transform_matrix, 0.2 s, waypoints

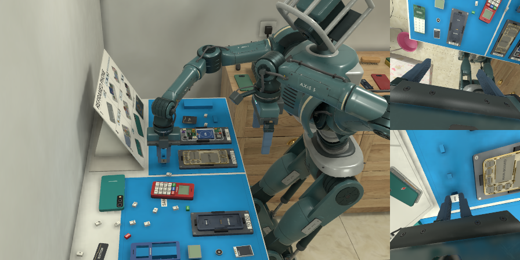R 531 32 30, 0 0 -100, -100 1 0, 19. L 277 311 319, 0 0 -100, 0 -100 0, 110. Base. Camera 556 1292 1032, -8 -82 -57, -100 8 3
right matrix: -0.009 -1.000 -0.001 0.531 -1.000 0.009 0.000 0.032 0.000 0.001 -1.000 0.030; gripper: 0.019
left matrix: 1.000 0.000 0.000 0.277 0.000 -1.000 0.000 0.311 0.000 0.000 -1.000 0.319; gripper: 0.110
base: 0.000 0.000 0.000

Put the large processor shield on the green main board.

right matrix: -0.009 -1.000 -0.001 0.523 -1.000 0.009 0.001 0.017 -0.001 0.001 -1.000 0.036; gripper: 0.016
